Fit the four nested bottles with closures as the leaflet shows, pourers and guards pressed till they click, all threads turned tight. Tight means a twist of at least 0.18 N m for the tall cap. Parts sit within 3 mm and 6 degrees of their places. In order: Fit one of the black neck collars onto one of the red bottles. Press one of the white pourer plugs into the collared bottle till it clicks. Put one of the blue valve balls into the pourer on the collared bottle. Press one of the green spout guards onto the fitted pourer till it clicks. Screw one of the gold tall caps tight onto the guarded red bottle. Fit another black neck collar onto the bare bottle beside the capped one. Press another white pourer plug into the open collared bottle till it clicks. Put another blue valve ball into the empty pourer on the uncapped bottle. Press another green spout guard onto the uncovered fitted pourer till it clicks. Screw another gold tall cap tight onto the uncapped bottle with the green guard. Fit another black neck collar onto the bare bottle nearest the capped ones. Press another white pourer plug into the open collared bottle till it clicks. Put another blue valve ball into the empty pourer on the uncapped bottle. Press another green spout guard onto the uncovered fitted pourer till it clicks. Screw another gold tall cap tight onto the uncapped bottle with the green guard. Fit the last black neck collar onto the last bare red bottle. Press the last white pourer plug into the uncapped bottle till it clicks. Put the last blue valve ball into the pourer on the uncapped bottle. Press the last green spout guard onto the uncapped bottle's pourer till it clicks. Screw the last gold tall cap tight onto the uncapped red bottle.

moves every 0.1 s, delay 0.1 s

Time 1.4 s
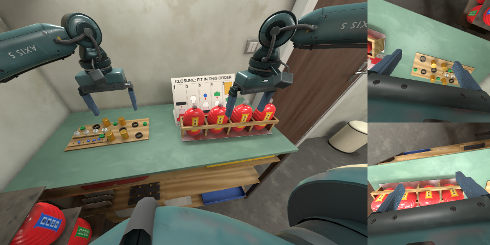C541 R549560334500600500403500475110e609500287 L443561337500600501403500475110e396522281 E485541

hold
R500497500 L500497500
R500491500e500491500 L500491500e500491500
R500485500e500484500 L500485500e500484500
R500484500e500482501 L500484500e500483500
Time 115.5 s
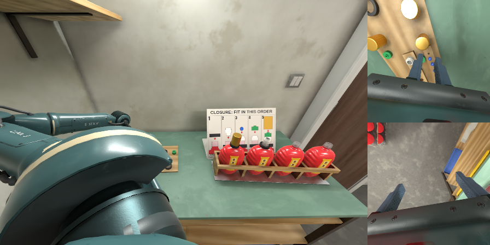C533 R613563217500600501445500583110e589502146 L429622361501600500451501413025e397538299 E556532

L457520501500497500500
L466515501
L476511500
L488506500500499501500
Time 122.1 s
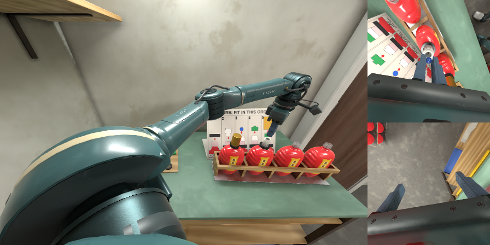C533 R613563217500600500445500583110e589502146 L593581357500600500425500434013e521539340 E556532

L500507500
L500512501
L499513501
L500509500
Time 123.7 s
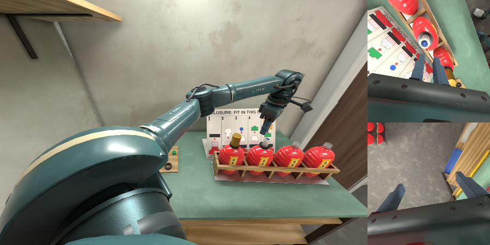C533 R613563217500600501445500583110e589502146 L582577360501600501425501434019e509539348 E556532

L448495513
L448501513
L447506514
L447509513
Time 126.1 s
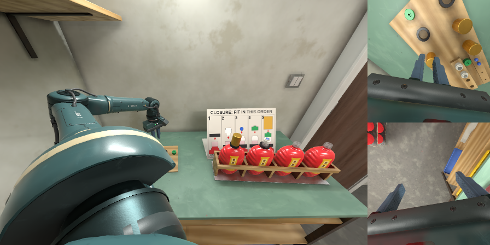C533 R613563217500600501445500583110e589502146 L455619392500600500425500434019e416538333 E556532

L456523511
L462520510
L471517508
L480513505
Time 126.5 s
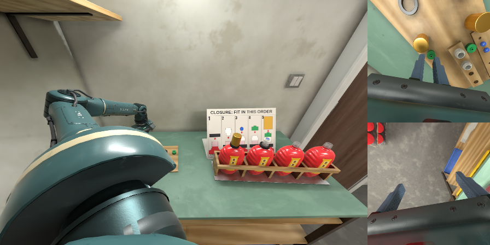C533 R613563217500600501445500583110e589502146 L439627396500600500425500434019e416538333 E556532

L490507502
hold
hold
L501510501e502506503
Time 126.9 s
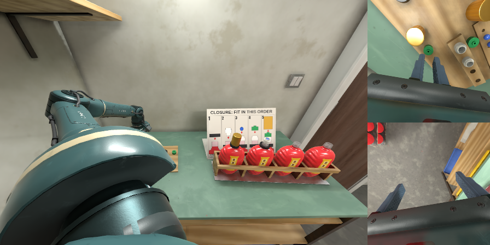C533 R613563217500600501445500583110e589502146 L437629397500600500425500434019e416538334 E556532

L501520501
L501522501
L500519500
L500514500
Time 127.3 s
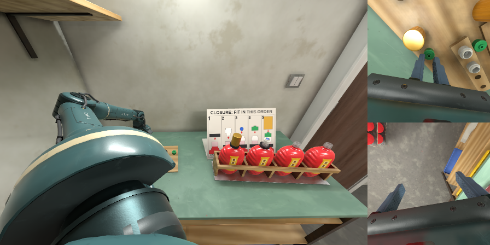C533 R613563217500600501445500583110e589502146 L437637397500600500425500434019e419541336 E556532

L500509500
L500505500
L500503499
hold
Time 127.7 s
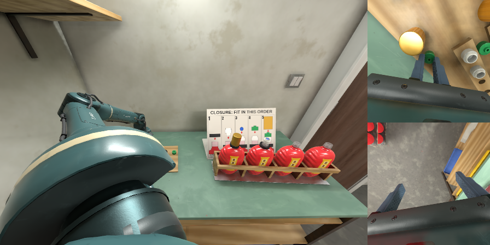C533 R613563217500600501445500583110e589502146 L437640397500600501425500434019e420542338 E556532

L500501500
L500500500500500500488
hold
L500500500
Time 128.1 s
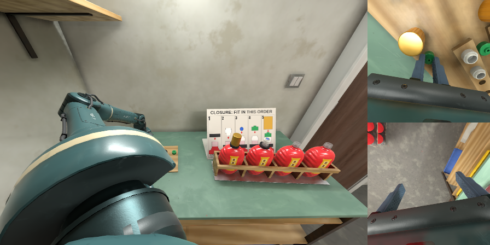C533 R613563217500600501445500583110e589502146 L437640397500600501425500434010e420542338 E556532

hold
hold
hold
L500485500
L500470500
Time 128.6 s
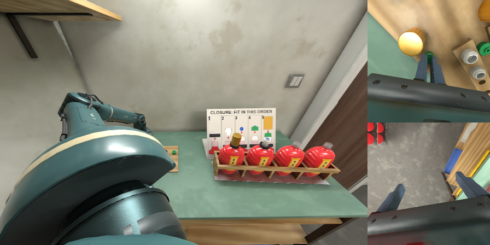C533 R613563217500600500445500583110e589502146 L437638397500600500425500434009e419541337 E556532

L499462500
L502463499500499500500
L513463497500497500500
L526462494500494500500e493497492
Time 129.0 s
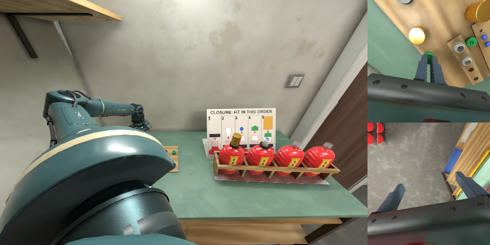C533 R613563217500600500445500583110e589502146 L439622396500600501426501432009e414537331 E556532

L536463491500491500500
L542465489500488500500
L545469488499486500500
L548472488499486499500
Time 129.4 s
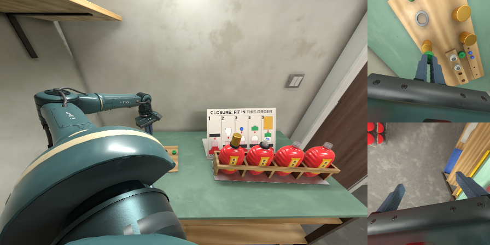C533 R613563217500600500445500583110e589502146 L456607392500600501438501421009e414537331 E556532

L549474488500486499500
L549475487500486500500
L550476487500486500500
L551478487500486500500
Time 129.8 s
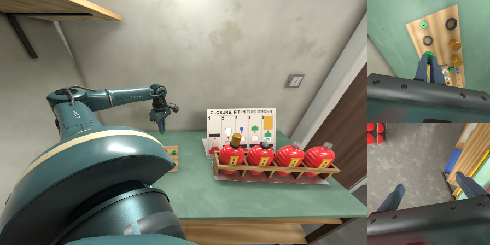C533 R613563217500600500445500583110e589501146 L476596387500600501455501410009e420538337 E556532

L551479487500486500500
L552480487500486499500
L552481487499486499500
L552483487499487500500
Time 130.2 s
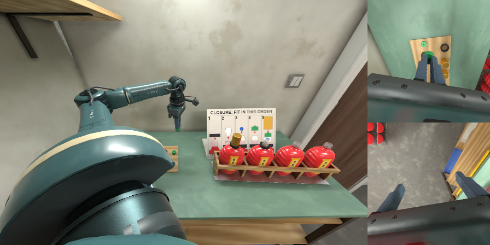C533 R613563217500600500445500583110e589502146 L495589382500600501472501404009e428541344 E556532

L552484487500487500500
Re500500500 L553485486500486500500e544504519
L553486486500486500500
L554486486500486500500
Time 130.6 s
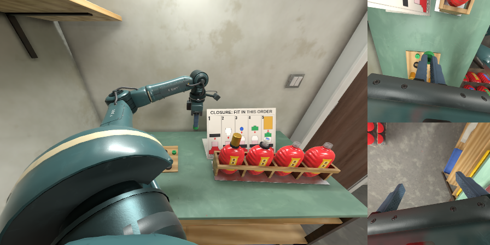C533 R613563217500600500445500583110e589501146 L520581375500600500494500400009e450544355 E556532

L554488487500486500500
L554490487500486499500
L554491486500486499500
Re500500500 L554492485500486500500e551491499
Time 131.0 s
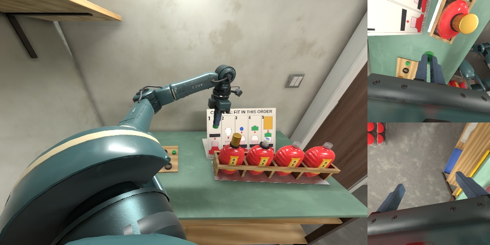C533 R613563217500600500445500583110e589501146 L540577370500600500512500401009e467545357 E556532

Re500500500 L554493486501487500500e551486496
L555494487501487500500e550488491
L555497486500486499500
L555499486500486499500
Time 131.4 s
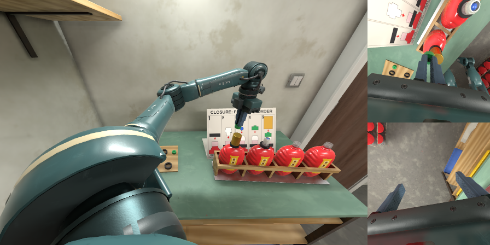C533 R613562217500600500445500583110e588501146 L566573363500600500534500406009e495539354 E556532

L554501486500487499500
L553503486500487500500
L546504488501489500500
L535506491501492500500
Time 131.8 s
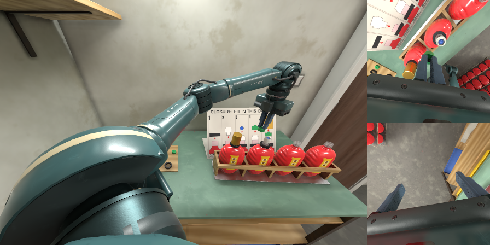C533 R613562217500600500445500583110e588501146 L588574358500600500551500414009e516536343 E556532

L519508496
L506509500500499499500
L500507501
hold
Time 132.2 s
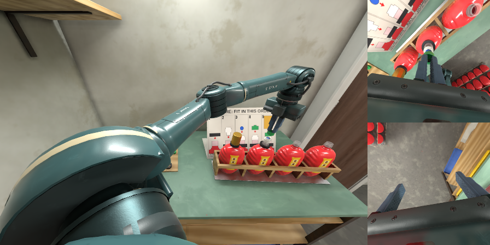C533 R613562217500600500445500583110e589501146 L593577357500600500554500416009e521537340 E556532

hold
hold
L500505501
L500510501
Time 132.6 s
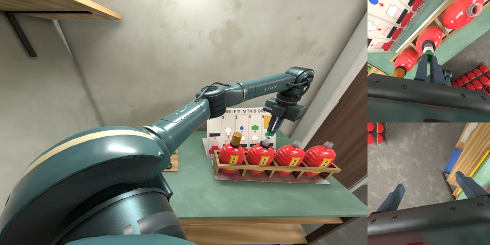C533 R613562217500600501445500583110e589501146 L593578357500600500554500416009e521537340 E556532

L500511500
L500507500
L500504500
hold
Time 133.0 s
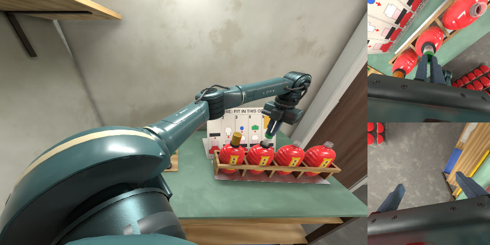C533 R613562217500600501445500583110e588501146 L593581357500600500554500416009e521539341 E556532

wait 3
L500501500
L500503500
L500504500
L500504500
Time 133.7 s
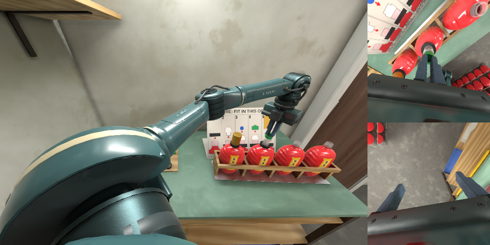C533 R613562217500600501445500583110e588501146 L593582357500600500554500416009e521540341 E556532

L500505500
L500504500
hold
L500500500
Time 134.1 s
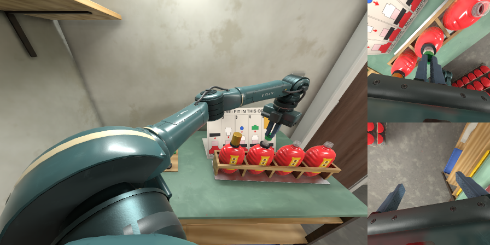C533 R613562217500600501445500583110e588501146 L593583357500600500554500416009e520540341 E556532

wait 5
L500502500
L500505500
L500507500
L500510501
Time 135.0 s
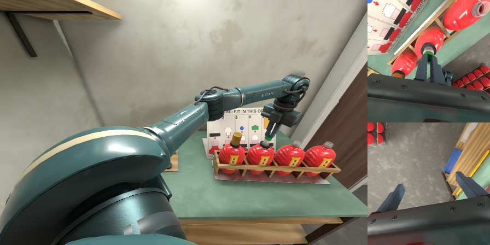C533 R614562217500600501445500583110e589501146 L593583357501600500553500416009e520540341 E556532

L500513501
L500516501
L500518501
L500519500
